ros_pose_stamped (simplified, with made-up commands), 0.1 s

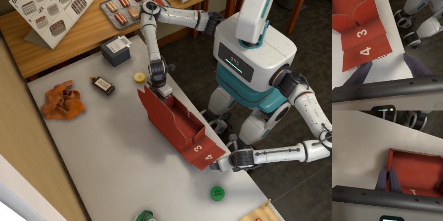R 449 -138 49, 0 7 -100, 2 100 7, 8. L 417 249 26, -10 -39 -91, -96 26 -1, 104. Base. Camera 959 613 1388, -32 -45 -84, -78 62 -3
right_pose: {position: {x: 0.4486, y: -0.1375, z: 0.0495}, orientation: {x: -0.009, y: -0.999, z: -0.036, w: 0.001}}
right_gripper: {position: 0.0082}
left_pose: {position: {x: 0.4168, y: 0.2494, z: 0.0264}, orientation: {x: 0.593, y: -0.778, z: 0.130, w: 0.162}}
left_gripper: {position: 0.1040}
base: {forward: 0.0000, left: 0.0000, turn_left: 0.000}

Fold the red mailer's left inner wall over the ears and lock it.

right_pose: {position: {x: 0.4490, y: -0.1333, z: 0.0495}, orientation: {x: -0.009, y: -1.000, z: -0.008, w: 0.001}}
right_gripper: {position: 0.0000}
left_pose: {position: {x: 0.4172, y: 0.2318, z: 0.0344}, orientation: {x: 0.610, y: -0.764, z: 0.146, w: 0.152}}
base: {forward: -0.0001, left: 0.0000, turn_left: 0.000}
